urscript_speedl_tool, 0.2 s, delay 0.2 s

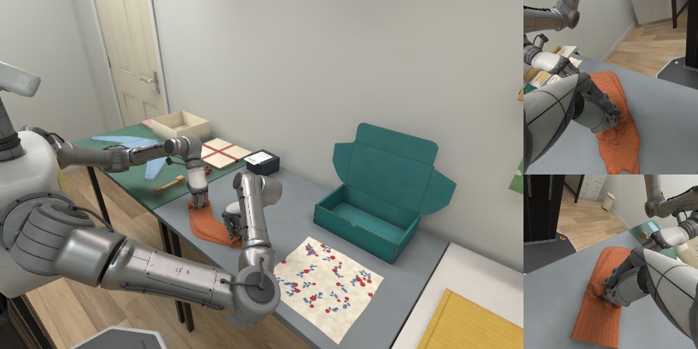R -84 703 782, 0 100 0, -90 0 43, 0, tips 17 40 135, 27 53 135, 6 53 135, -11 52 132. L -243 704 943, 0 100 0, -41 0 91, 0, tips 16 -38 135, 26 -52 135, 9 -53 136, -11 -52 132. Base. Camera 724, 0 51 86, 100 -1 0

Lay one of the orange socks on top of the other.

speedl(in_tool([-0.001, -0.026, -0.009, 0.00, 0.00, 0.00]), a=5) # right
rq_move(123) # right
set_thumb([-0.010, -0.066, -0.001]) # right
set_index([-0.006, 0.055, -0.007]) # right
set_middle([0.001, 0.066, -0.014]) # right
set_ring([0.001, 0.016, -0.006]) # right
speedl(in_tool([0.000, 0.028, -0.010, 0.00, 0.00, 0.00]), a=5) # left
rq_move(113) # left
set_thumb([-0.009, 0.072, -0.001]) # left
set_index([-0.012, -0.051, -0.007]) # left
set_middle([-0.005, -0.057, -0.010]) # left
set_ring([0.001, -0.050, -0.008]) # left
set_base([0.000, 0.000, 0.00])
